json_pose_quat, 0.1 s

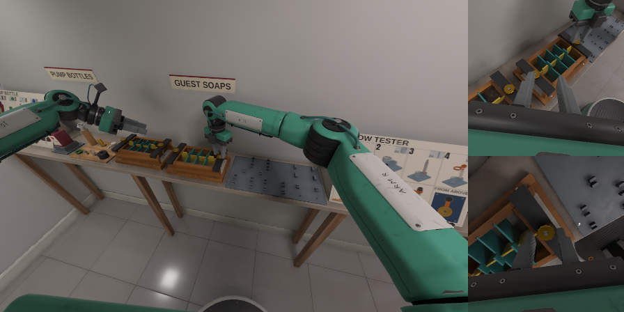R 663 113 913, -3 -2 -100, -54 -84 3, 33. L 631 396 1043, 41 -71 -57, -87 -50 1, 33. Base. Camera 140 10 1350, 76 6 -65, 8 -100 0
{"right": {"position": [0.663, 0.113, 0.913], "rotation": [0.012, 0.959, -0.282, -0.009], "gripper": 0.033}, "left": {"position": [0.631, 0.396, 1.043], "rotation": [0.234, 0.769, -0.441, 0.400], "gripper": 0.033}, "base": [0.000, 0.000, 0.000]}

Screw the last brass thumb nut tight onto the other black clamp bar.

{"right": {"position": [0.661, 0.110, 0.940], "rotation": [0.009, 0.963, -0.269, -0.011], "gripper": 0.040}}
